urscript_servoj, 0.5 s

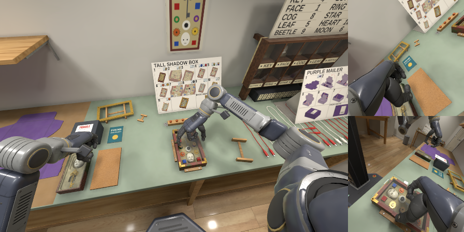R joints 45 66 -81 76 105 -92 -62, 428 -157 82, -28 -3 -96, -14 99 1, 61, tips 15 -2 124, 20 35 72, 3 112 125, -14 110 120, -19 34 62. L joints 76 42 -69 128 42 -95 15, 409 250 143, 0 0 -100, -99 15 0, 9, tips 18 -30 107, 18 -64 108, 7 -44 74, -10 -40 66, -22 -39 59. Torso joints 558. Base. Camera 112 -13 619, 67 -11 -74, -17 -99 0
servoj([0.7934, 1.1538, -1.4080, 1.3308, 1.8316, -1.6058, -1.0897]) # right
rq_move(94) # right
set_thumb([0.015, -0.002, 0.124]) # right
set_index([0.020, 0.035, 0.072]) # right
set_middle([0.003, 0.112, 0.125]) # right
set_ring([-0.014, 0.110, 0.120]) # right
set_little([-0.019, 0.034, 0.062]) # right
servoj([1.3257, 0.7258, -1.2092, 2.2259, 0.7317, -1.6508, 0.2667]) # left
rq_move(232) # left
set_thumb([0.018, -0.030, 0.107]) # left
set_index([0.018, -0.064, 0.108]) # left
set_middle([0.007, -0.044, 0.074]) # left
set_ring([-0.010, -0.040, 0.066]) # left
set_little([-0.022, -0.039, 0.059]) # left
set_torso([0.558])
set_base([0.000, 0.000, 0.0000])

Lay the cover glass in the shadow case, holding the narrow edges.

servoj([0.7592, 1.0855, -1.4091, 1.2882, 1.7641, -1.5798, -1.1288]) # right
rq_move(134) # right
set_thumb([0.012, 0.018, 0.124]) # right
set_middle([0.004, 0.099, 0.127]) # right
set_ring([-0.013, 0.103, 0.122]) # right
servoj([1.3273, 0.7248, -1.2096, 2.2259, 0.7322, -1.6502, 0.2655]) # left
rq_move(231) # left
set_little([-0.021, -0.039, 0.059]) # left
